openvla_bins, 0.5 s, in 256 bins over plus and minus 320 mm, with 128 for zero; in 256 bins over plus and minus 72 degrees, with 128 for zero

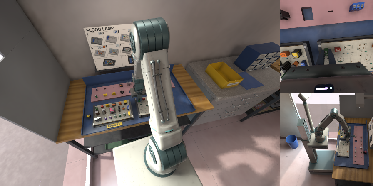R -7 52 831, 1 63 77, 98 -17 13, 12. Base. Head -18 51. Camera 1530, 0 -63 -78

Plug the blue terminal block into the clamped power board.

128 128 128 128 128 128 62 128 128 128 128 128
